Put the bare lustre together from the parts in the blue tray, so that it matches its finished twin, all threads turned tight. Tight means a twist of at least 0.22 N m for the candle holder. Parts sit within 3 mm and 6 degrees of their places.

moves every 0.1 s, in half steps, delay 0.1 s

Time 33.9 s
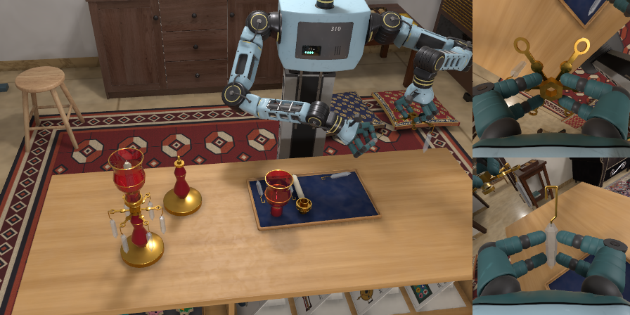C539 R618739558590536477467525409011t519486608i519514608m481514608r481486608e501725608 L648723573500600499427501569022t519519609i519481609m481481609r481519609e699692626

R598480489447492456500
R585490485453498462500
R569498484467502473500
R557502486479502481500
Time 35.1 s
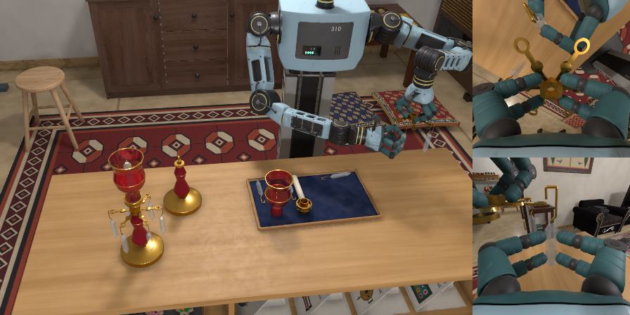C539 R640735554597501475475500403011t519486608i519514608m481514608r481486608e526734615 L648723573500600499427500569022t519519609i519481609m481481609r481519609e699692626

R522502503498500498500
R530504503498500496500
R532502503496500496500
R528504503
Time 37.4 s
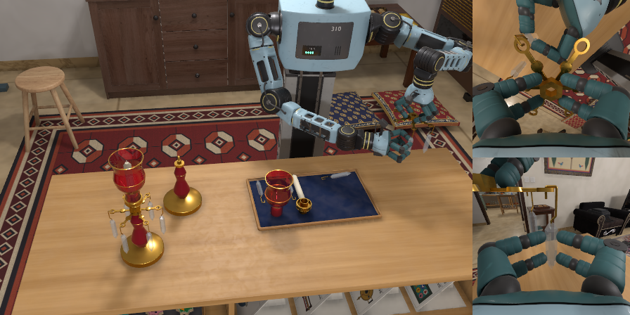C539 R647739555597498475475499403012t519486608i519514609m481514608r481486608e537735619 L648724573500600499427501569022t519519609i519481609m481481609r481519609e699692626

Rt500494500i500506500m500505500r500494500
Ri500505500m500505500
Rr500497500
Rt500499501m500502501r500498501
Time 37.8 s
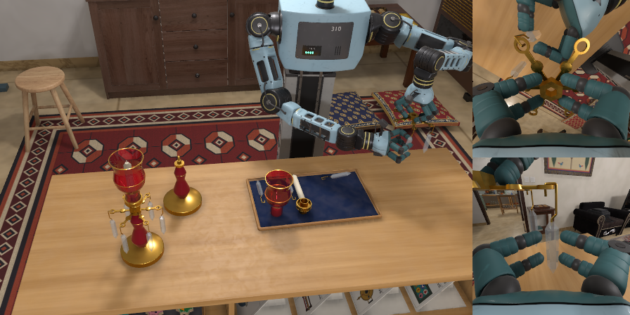C539 R647739555597498475475499403023t519480608i519519609m481519608r481481608e537735619 L648724573500600499427501569022t519519609i519481609m481481609r481519609e699692626

R490500504
R472500509
R452502512500500508500
R431506518497498522500e388482450
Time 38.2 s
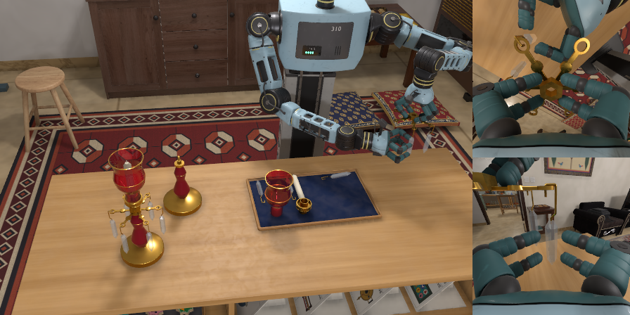C539 R646739555597498475475499403025t519479609i519521609m481521609r481479609e535735619 L648724573500600499427501569022t519519609i519481609m481481609r481519609e699692626

R423510523497498538500e357438407
R417518525496496550500e361420405
R417524525496496558500e392430432
R415530523496494566500 L500500504500496500500
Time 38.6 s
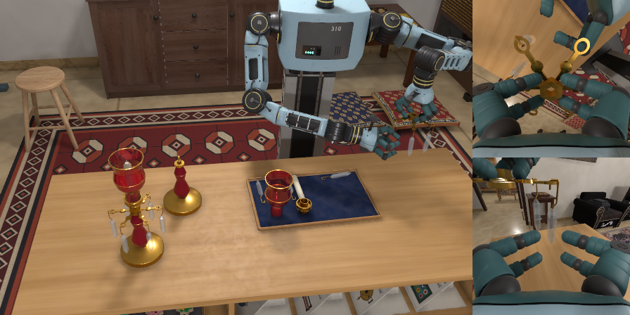C539 R636740558596513476476494403025t519479609i519521609m481521609r481479609e516730609 L648724573500600499427501569022t519519609i519481609m481481609r481519609e699692626

R415536521495494574500r500501499 L500500504500490500500
R415540519497492578500t500502499i500497499m500496498r500504498 L500498504500484500500
R415546517497488580500t500501500i500500501m500499500r500501500 L498500502500480498500
R417548517499486580500t500502499i500498499m500497499r500502499 L498500502498474498500
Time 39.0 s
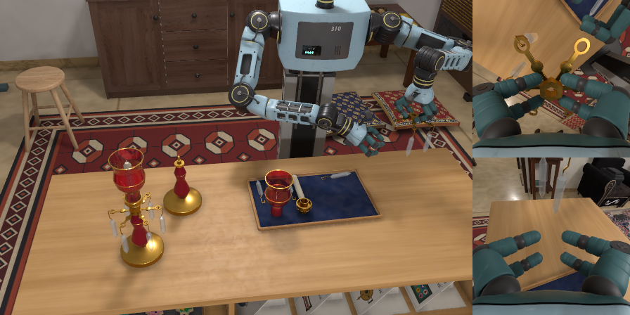C539 R623746562586547479485484402024t519480609i519520609m481520609r481480609e505723605 L648724573500600499425500566022t519519609i519481609m481481609r481519609e699692626

R421552519501482580500t500501500i500500501m500500501r500500501 L498500502498470498500
R425554521503480580500t500502499i500497499m500497499r500503499 L498500502498464500500
R427560523505478580500t500503498i500496498m500496498r500504498 L498498504500460500500
R431564522507478580500t500501500i500499500m500498500r500501500e549448460 L498500502500454500500
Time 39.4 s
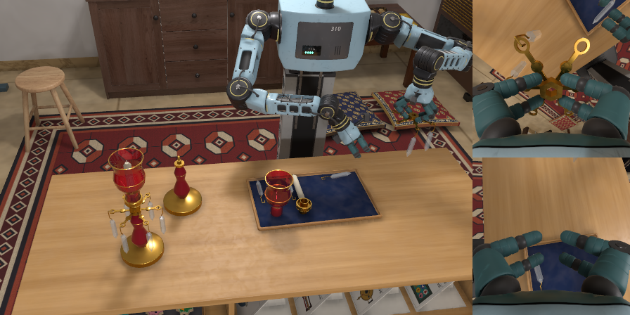C539 R610755565561578485501481402021t519482609i519519609m481518609r481482608e504715599 L648723573501600499415501553022t519519609i519481609m481481609r481519609e699692626

R437568518509478578500t500499501m500501501r500499501 L498500502500452500500e500490496
R447570516511476574500 L498500502500450500500
R458572513512478568500t500499501i500501501 L498500502498448500500
R472568509510482554500 L498498504498448500500
